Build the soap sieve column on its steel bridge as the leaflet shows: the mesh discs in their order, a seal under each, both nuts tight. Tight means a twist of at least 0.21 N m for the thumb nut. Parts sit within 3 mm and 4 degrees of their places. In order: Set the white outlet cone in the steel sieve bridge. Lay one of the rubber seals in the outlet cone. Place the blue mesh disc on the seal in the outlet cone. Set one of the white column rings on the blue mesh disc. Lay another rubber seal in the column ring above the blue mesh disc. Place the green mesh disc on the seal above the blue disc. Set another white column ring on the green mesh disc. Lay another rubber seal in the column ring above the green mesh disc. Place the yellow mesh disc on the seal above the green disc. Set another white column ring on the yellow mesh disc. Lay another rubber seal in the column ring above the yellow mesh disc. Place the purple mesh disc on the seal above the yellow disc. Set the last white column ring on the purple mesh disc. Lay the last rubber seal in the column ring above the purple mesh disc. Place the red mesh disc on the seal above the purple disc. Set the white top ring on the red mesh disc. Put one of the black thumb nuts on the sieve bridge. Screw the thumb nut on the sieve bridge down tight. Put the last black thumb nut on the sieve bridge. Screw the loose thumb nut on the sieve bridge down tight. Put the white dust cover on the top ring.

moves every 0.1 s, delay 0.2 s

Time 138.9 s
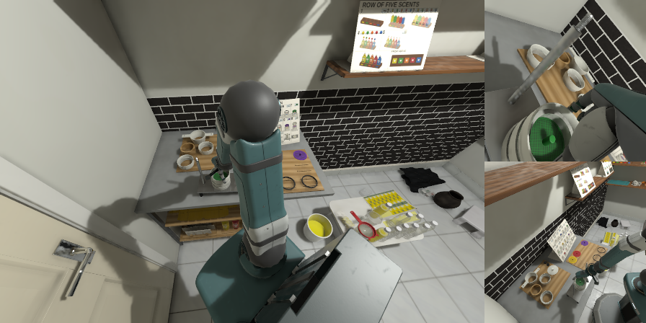C549 R468666373505600503455499589072t515487623i515604624m506544564e499538305 E461549

R500496500m500499505
R500487500m500499504
R501481500m500500503
R501480500
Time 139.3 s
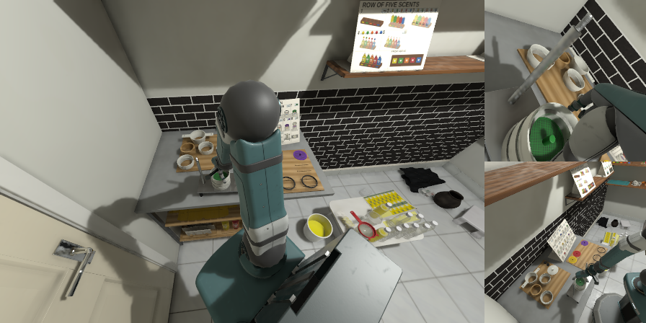C549 R468665373505600503455499589072t515487622i515606624m506544571e500538305 E461549

R500485500
R500493500
hold
hold
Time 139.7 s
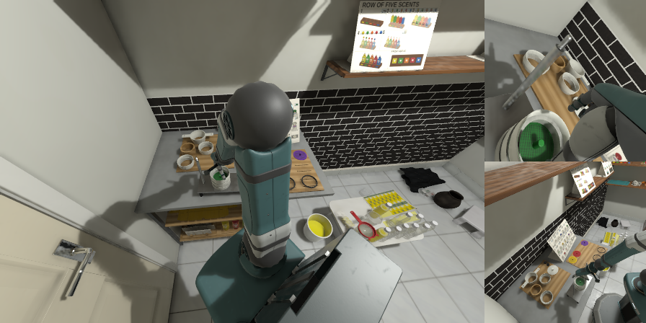C549 R468658373505600503455499589072t515488623i515606623m506544574e503535298 E461549

hold
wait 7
R502489500500501500500t500505502i500496502
R506478501500502500500t500514502i500481498
R515468501499504500500t500514502
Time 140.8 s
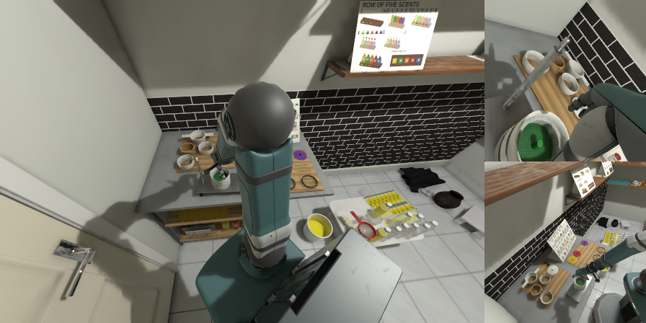C549 R468657373505600503455500589072t515488623i515606623m506544574e503535297 E461549

R524464501498507500500t500510500i500486495
R532462502497509500500t500506496i501488484
R538463503497511500500t500507491i501489486
R544470505497513500500t500512483i501490489
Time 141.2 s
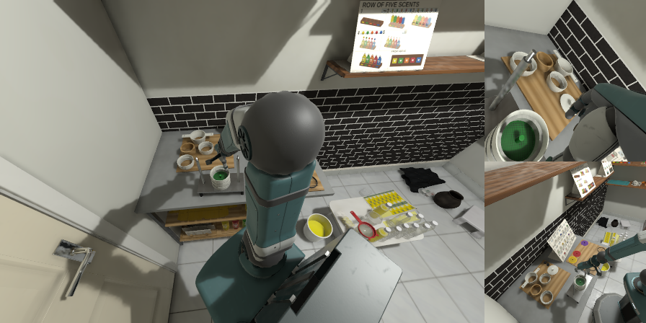C549 R476643373504600501463501593047t515503625i515586621m506544574e508533286 E461549

R549482507497515500500t500510485i501491497
R550503509497515500500t501511490i502488500
R548522510497514500500t501511496i501489500
R542536510497513500500t501510498i500495500
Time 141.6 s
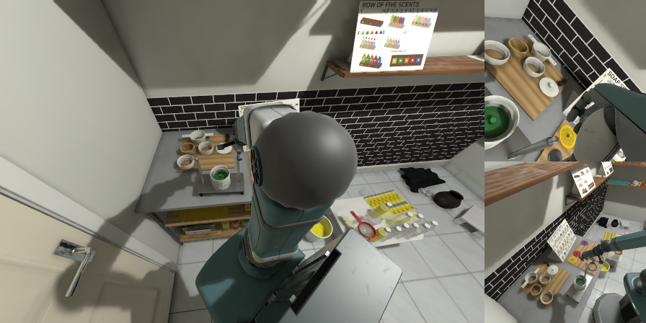C549 R493633375503600496482505598028t516515609i517572608m506544574e511533275 E461549

R538542509498511500500t501510499i500497500
R535546508498510500500
R533547507498509500500t500503500i500499500
R532547507498509500500t500497500i501497499m500500499
